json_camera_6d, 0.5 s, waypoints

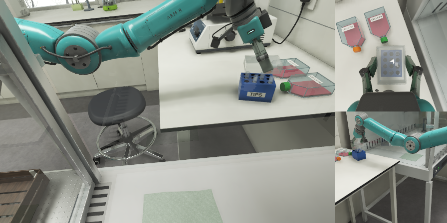R 276 -141 522, 58 70 41, -24 63 -74, 68. Camera 1254, -8 -78 -63
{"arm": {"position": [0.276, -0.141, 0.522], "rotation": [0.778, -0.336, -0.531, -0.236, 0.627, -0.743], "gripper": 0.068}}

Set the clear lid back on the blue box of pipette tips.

{"arm": {"position": [0.275, -0.137, 0.526], "rotation": [0.778, -0.337, -0.531, -0.234, 0.628, -0.742], "gripper": 0.064}}
